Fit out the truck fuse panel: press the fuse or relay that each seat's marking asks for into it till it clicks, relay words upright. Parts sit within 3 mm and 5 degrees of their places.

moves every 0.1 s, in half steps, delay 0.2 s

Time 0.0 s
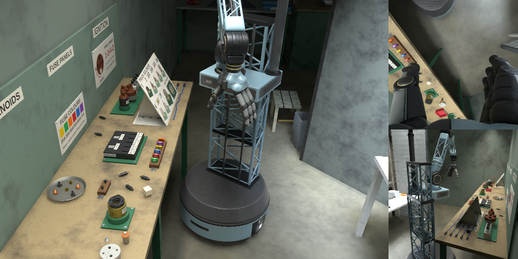C531 R539672569500600500581500442152t500408676i530590678m500590678r470590678e533546670

hold
Ri500503499r500503499
Ri500513494r500513494
Ri500520490r500520490
Ri500528483r500528483
Ri500521485r500521485
Ri500511491r500511491
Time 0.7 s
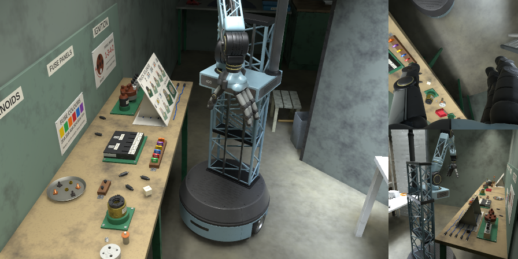C531 R539672569500600500581500442152t500408676i530602673m500590678r470602673e533546670

Ri500505496r500505496
hold
Ri500507494r500507494
R493502498500504500500t500504500m500497500
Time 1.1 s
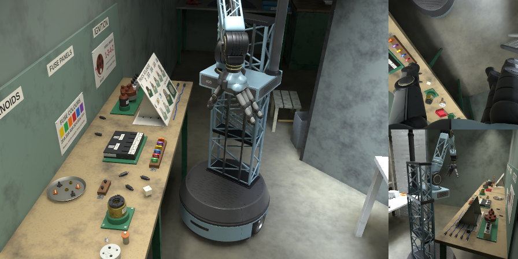C531 R539672569500600500581500442152t500407676i530619662m500590678r470619662e533546670

R483504494500512500500t500507500m500493500
R467510485500526500500t500510500m500490500
R450516478500542500500t500510499m500490499
R434520473500558500500t500510499m500490499
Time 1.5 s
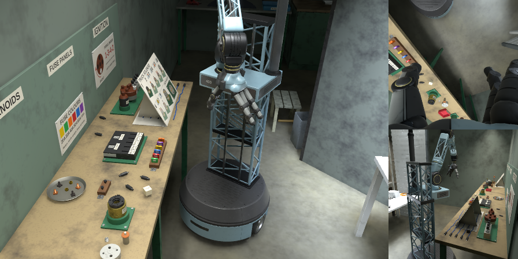C531 R537673568500600500577500437148t500413676i530624657m500585679r470624657e532546669

R425522469500570500500t500508500m500490500
R425524469500576500500t500507500m500490500
R429526470500578500500t500506500m500489500
R434524473499578501500t500507500m500489500
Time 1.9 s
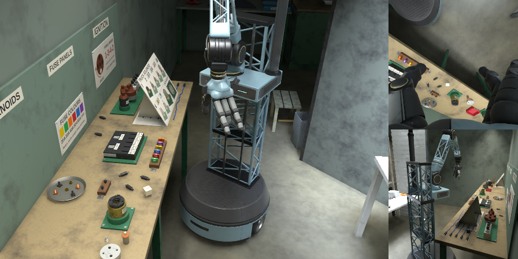C531 R523677562500600500542500409124t500424676i530625657m500572678r470625657e529550663

R439526475499578501500t500507500m500489500
R441526475499578501500t500508499m500489500
R441530475499578501500t500508499m500488500
R444530475500578500500t500509500m500488500
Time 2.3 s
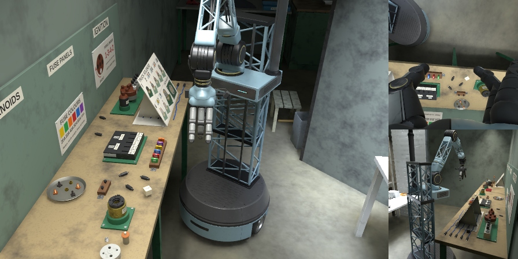C531 R509683557501600500485500401103t500431676i530625657m500558678r470625657e526554656

R446530477501576501500t500509500m500488500
R447532478500576503500t500509500m500488500
R447534478499578501500t500509500m500488500
R448534480499578501500t500509500m500495500
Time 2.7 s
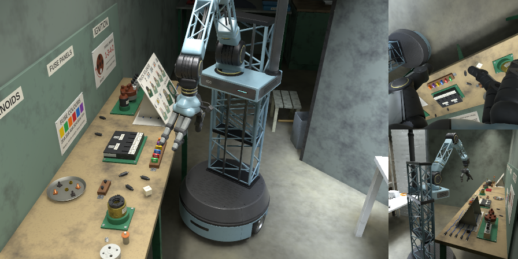C531 R497689552500600501434501425079t500441676i530625657m500544678r470625657e525560647

R448538480499578501500t500510500m500495500
R450540478499578501500t500511500m500496500
R450542478500578500500t500512500
R448544480500578500500t500512500
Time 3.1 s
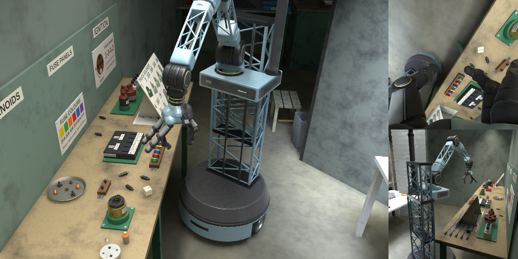C531 R486697547500600500403500474061t500451676i530625657m500535678r470625657e525566639

R448546480500578503500t500505499i500499500m500491498r500499500
R447548478500578503500t500515496i500496503m500474492r500496503
R444552475499578501500t500502500i500501499m500501500r500501499
R439558475499576501500t500501501
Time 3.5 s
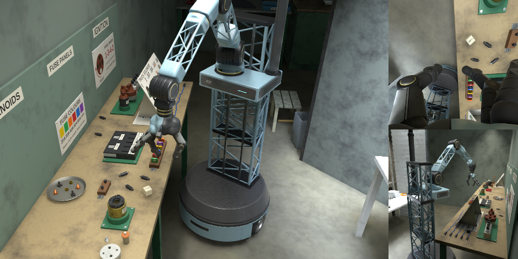C531 R476705543500600501403500524046t500462676i530624658m500531678r470624658e524575629

R436562475499576501500m500515504
R443564477499560501500
R453566481499538501500
R471558489499518501500
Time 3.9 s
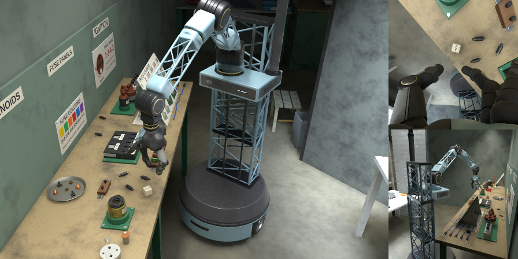C531 R464717538500600500432500573041t500465676i530625657m500530677r470625657e521588618

R489544497
R500526500
R501512501500500500500
hold
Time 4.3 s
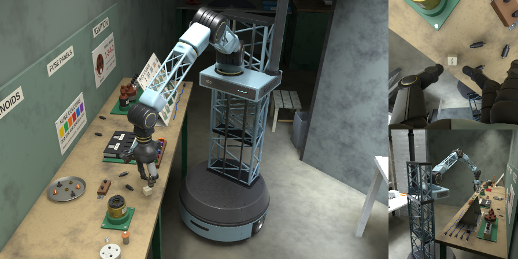C531 R457729535500600500446500584044t500465676i530625657m500532678r470625657e517599613

hold
hold
R500510497
R499524496
R499540496
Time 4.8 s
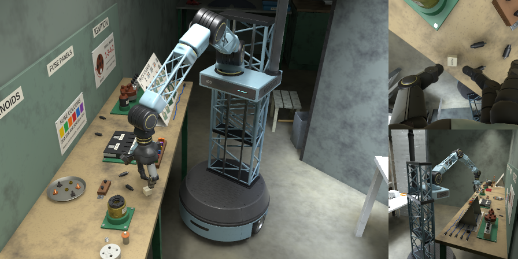C531 R457730535500600500446500584044t500465676i530625657m500532678r470625657e517600612

R500548497
R499540499
R500526500
R500512500
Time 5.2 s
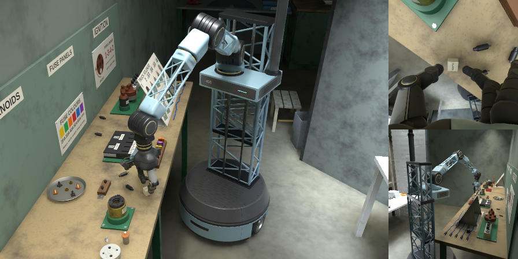C531 R457738534500600500446500584044t500465676i530625657m500532678r470625657e516604610

R500504500
hold
R500500500
hold
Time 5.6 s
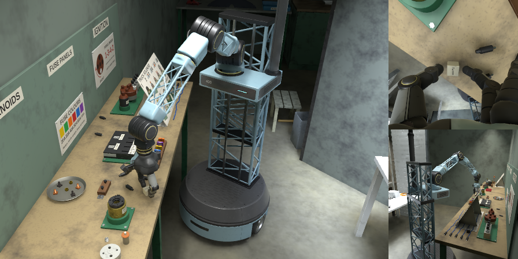C531 R457742534500600500446500584044t500465676i530625657m500532678r470625657e515607609

hold
R500500500500498500500t500503500m500497500
Rt500507500m500493500
Rt500510500m500490500
R500498500t500511500m500490500
Rt500506499i500498502m500492498r500498502
R500496500t500501500i500499500m500499500r500499500
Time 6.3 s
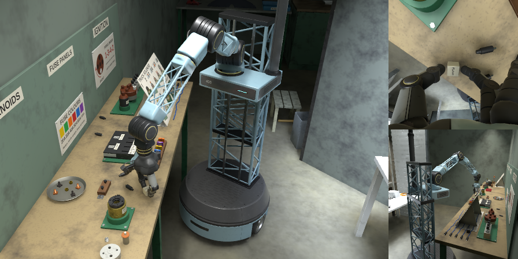C531 R457742534500600500446500584033t500470676i530625657m500526678r470625657e515607609

R500486500t500508497i500497502m500487495r500497502
R500468500t500517494i500494505m500475490r500494505
R499438501t500523491i500492506m500466484r500492506
R495416510500498500500i500492506r500492506
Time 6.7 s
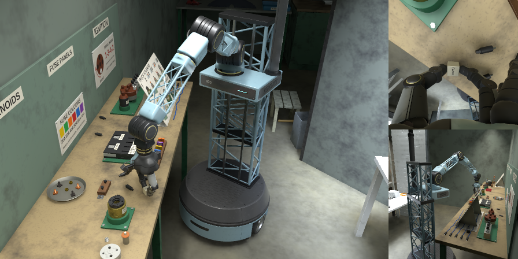C531 R457741534500600500446500584024t500475676i530623658m500522678r470623658e515606609

R486420532500492500500t500522491i500492506r500492506
R474440554500486500500i500492505r500492505
R462468576500482500500i500492505r500492505
R454488592500478500500i500492505r500492505
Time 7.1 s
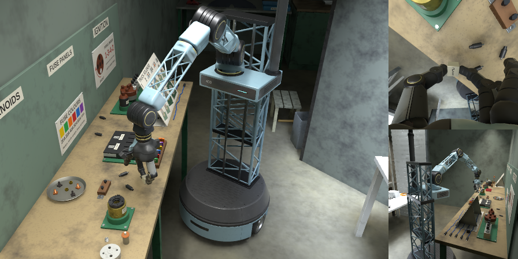C531 R456728535500600500445500583021t500476675i530615664m500521677r470615664e517596614

R452500599501476499500i500492505r500492505
R452500599501474499500i500492504r500492504e457462551
R452502599501472499500i500492504r500492504e457464554
R452500599500472500500i500493504r500493504e458468552
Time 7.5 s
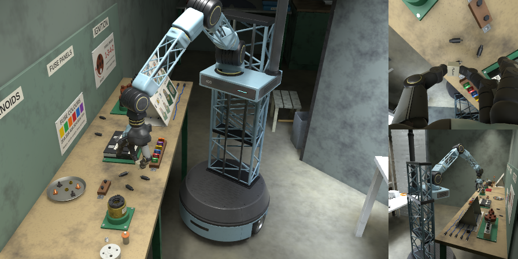C531 R447722555500600499431500573021t500476675i530604671m500521677r470604671e511586624

R452500599500472500500e461472552
R452500599501470501500e461474552
R452500599503470500500
R454500597501470499500
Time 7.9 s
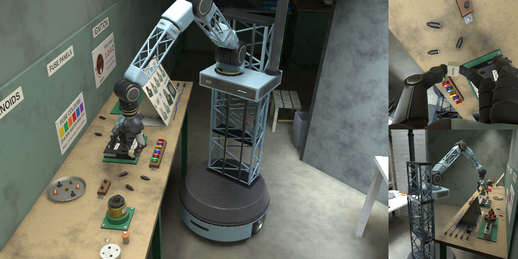C531 R437722576500600499418500557021t500476675i530596676m500521677r470596676e503579636

R452502599500472500500
R452502599500472500500
R452500599501474499500
R454500597501476499500
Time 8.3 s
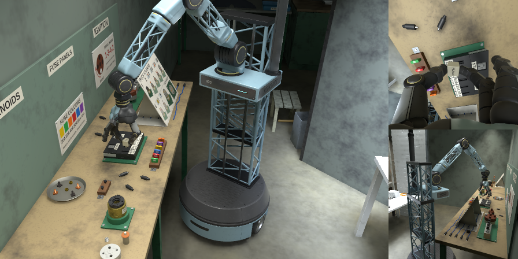C531 R427723597500600500407500537021t500476675i530595677m500521677r470595677e494574647

R452502599500478500500
R454504597500480500500
R460512583500486500500
R469524564
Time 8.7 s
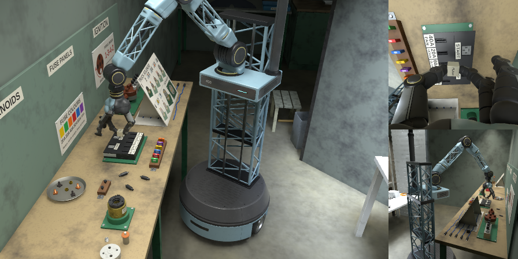C531 R417723618500600500402500520021t500476675i530595677m500521677r470595677e486571659

R483530535500498500500
R492528512
R500520500
R501510499501500501500
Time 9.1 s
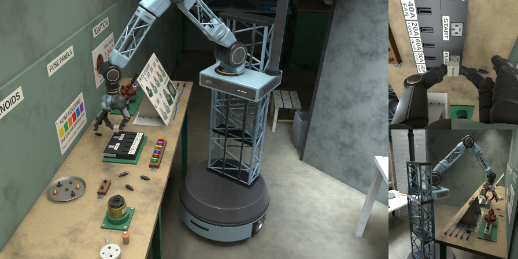C531 R411727631500600500401500513021t500476675i530595677m500521677r470595677e480572666

hold
hold
hold
hold
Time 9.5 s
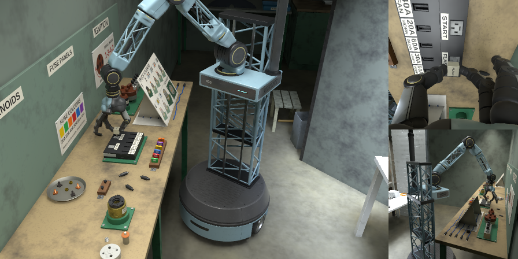C531 R410730632500600500401500513021t500476675i530595677m500521677r470595677e479574665

hold
R495500494500498500500
R490502490500496500500
R493506493
R499508499
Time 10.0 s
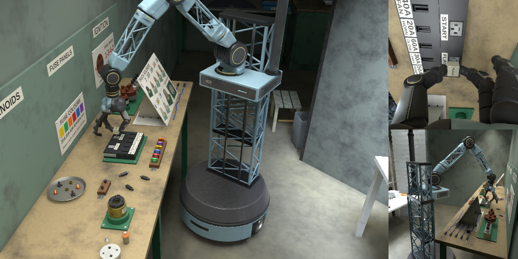C531 R409730631500600500401500512021t500476675i530595677m500521677r470595677e479574665

R500510500
R500512500
R500514500
R500514500
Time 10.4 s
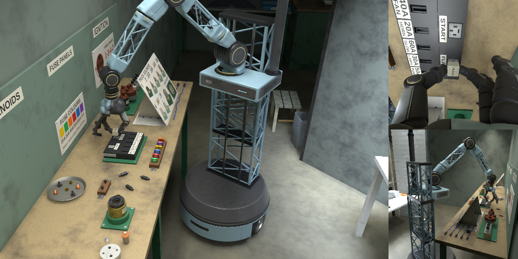C531 R409732630500600500401500511021t500476675i530595677m500521677r470595677e477576664

R500512500
R500512500
R500512500
R500514500
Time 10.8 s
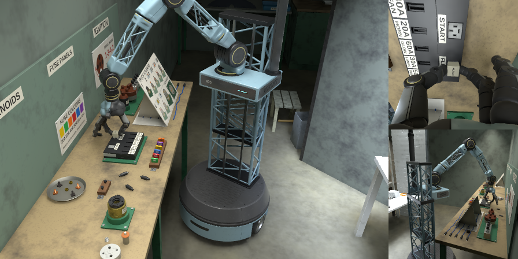C531 R409734630500600500401500511021t500477675i530595677m500521677r470595677e476577663

R500512500
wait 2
Rt500511496m500482494
R500508500t500499500m500499500
R500506500m500501500
R500504500
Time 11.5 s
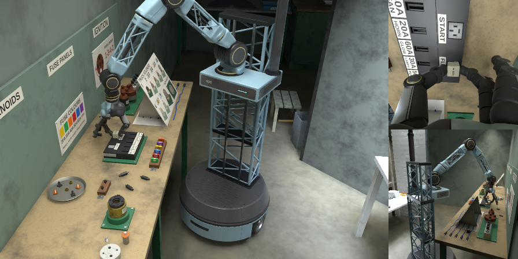C531 R409735630500600500401500511022t500476675i530595677m500522677r470595677e476578663

R500500500t500499500
R500494500m500501500
R500482500t500495500i500502499m500504500r500502499
R497468500t500491500i500516491m500508500r500516491
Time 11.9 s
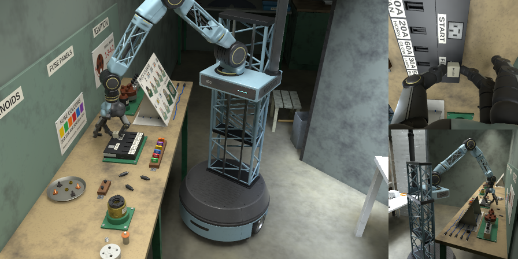C531 R409736630500600500401500511026t500474675i530595677m500524678r470595677e476578663

R493462501t500493500i500517491r500517491
R483466502i500516490m500504500r500516490
R467478503i500515489r500515489
R459492506i500512491r500512491
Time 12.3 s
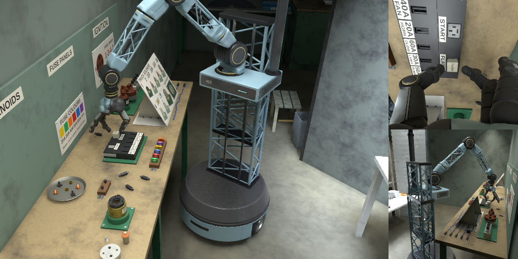C531 R408730630500600500401500511039t500468675i530607670m500530678r470607670e478575664

R467512506i500509492r500509492
R484526504i500505496r500505496
R496530501
R500528500
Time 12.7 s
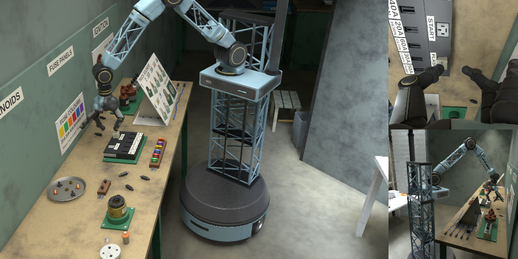C531 R401729631500600500401500511041t500466675i530622659m500531678r470622659e475577665

R500534500t500500501
R500538500
R500532500t500500502
Rt500500503
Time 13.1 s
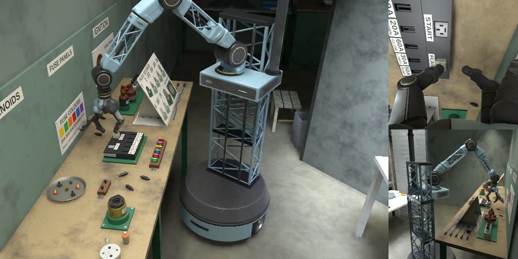C531 R401732631502600500401502511041t500466674i530624657m500531678r470624657e473579665

R499532499
hold
R500530500t500498503m500501500
R500518500t500497503
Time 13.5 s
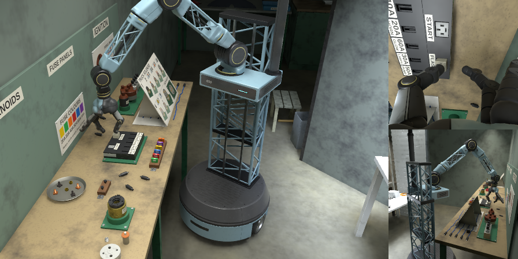C531 R401732631503600500401503511041t500467674i530624658m500531678r470624658e471580665

R500500500t500497503
R503462503t500497503m500501500
R510422507
R518390516t500500499
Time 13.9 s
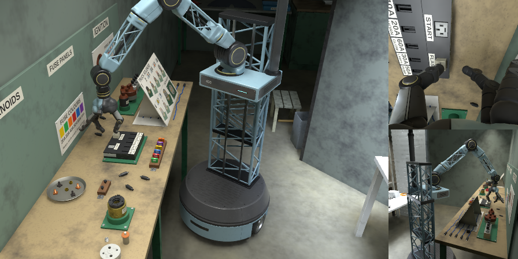C531 R401731631503600500401503511043t500465677i530624658m500532678r470624658e472580665

R523382522t500501498
R524382526503512500500e564434542
R526382528503524500500e565440538
R527384532503532497500
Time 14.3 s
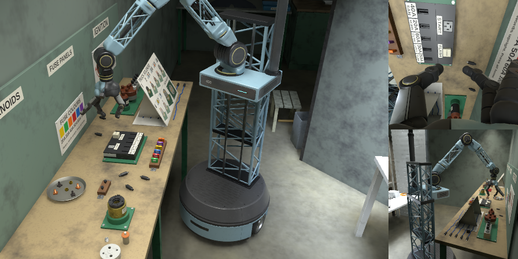C531 R404708635500600500401500512044t500465677i530624658m500532678r470624658e484567671

R528388536504538496500
R528396551506544497500
R529404566506548497500
R531420586506550495500
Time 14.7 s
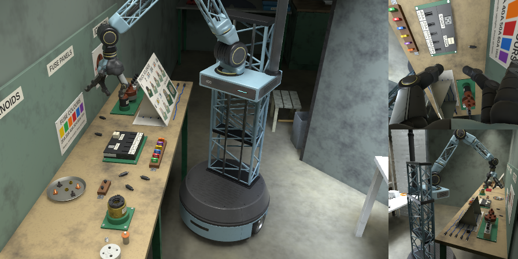C531 R410687641500600501405500532044t500465676i530624658m500532678r470624658e498555678

R529436599506552495500
R526458610506554495500
R525474618505556493500
R522488621505558493500
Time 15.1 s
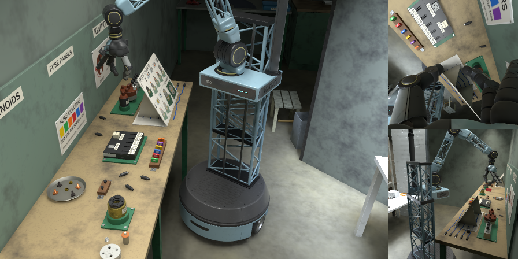C531 R416669660503600504426500567044t500465676i530624658m500532678r470624658e511547687

R521496622505560493500
R521500622505562493500
R521500622505562493500
R521500622503562492500
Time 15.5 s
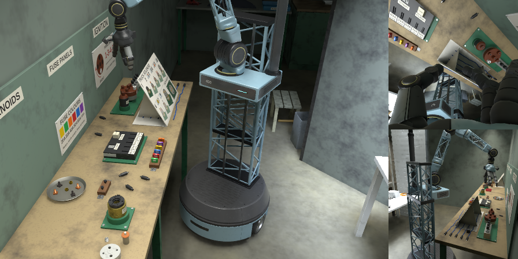C531 R422666686509600503461501592044t500465676i530624658m500532678r470624658e516543695

R521500622502560493500
R521502622502560493500
R521500622502560493500
R522500621499560493500
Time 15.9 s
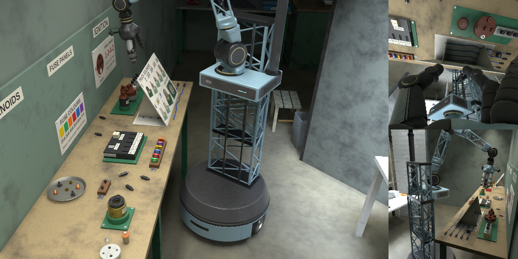C531 R426666712515599498506501600044t500465676i530624658m500532678r470624658e517542701

R521500622499560493500
R521500622497558494500
R521500622499556496500
R522502621499554496500
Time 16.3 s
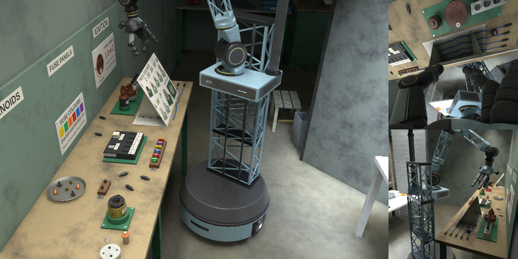C531 R431666738517598490549501587044t500465676i530624658m500532678r470624658e514542706

R522500621499552496500
R522500621497550497500
R522500621497548497500e459518541
R524502623497544497500
